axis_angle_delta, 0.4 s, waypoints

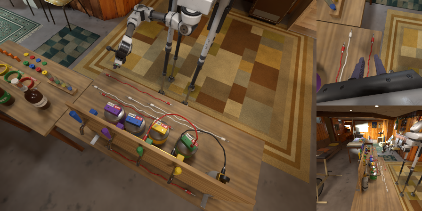R 603 -369 201, 6 -45 -89, -92 -37 12, 28. Base. Camera 1184 234 1085, -44 -18 -88, -46 89 5

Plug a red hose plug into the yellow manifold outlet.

position: -0.7 -8.2 -13.6; rotation: -0.34 -0.36 -0.87 21.5
base: 0.0 0.0 0.0
